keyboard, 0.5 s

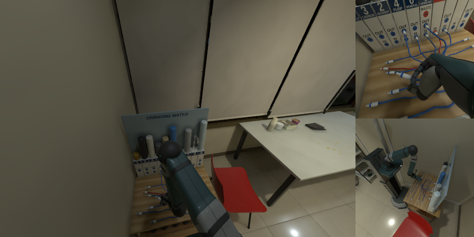R -108 897 377, -71 71 1, 34 33 88, 0, tips 18 35 107, 19 50 108, 7 45 63. Camera 1775, 0 54 84, 100 0 0

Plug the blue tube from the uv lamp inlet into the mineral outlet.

> d36 r33 w100 k15 e32 j10
